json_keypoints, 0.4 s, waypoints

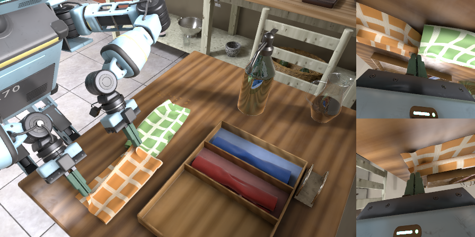R 542 -106 809, 68 -2 -73, 1 100 -1, 1. L 543 96 820, 52 0 -86, -11 99 -7, 2. Base. Camera 962 -244 1446, -43 56 -71, 80 60 0
{"right": {"points": [460.2, -104.4, 896.7, 541.5, -117.1, 808.7, 541.7, -95.7, 808.4]}, "left": {"points": [481.2, 96.0, 922.2, 542.1, 106.5, 818.7, 544.4, 84.6, 820.3]}, "base": [0.0, 0.0, 0.000]}

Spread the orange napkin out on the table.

{"right": {"points": [450.5, -104.1, 883.5, 535.2, -116.1, 798.7, 535.4, -96.1, 798.4]}, "left": {"points": [472.0, 96.6, 910.6, 536.0, 108.9, 809.0, 538.1, 83.8, 810.5]}}
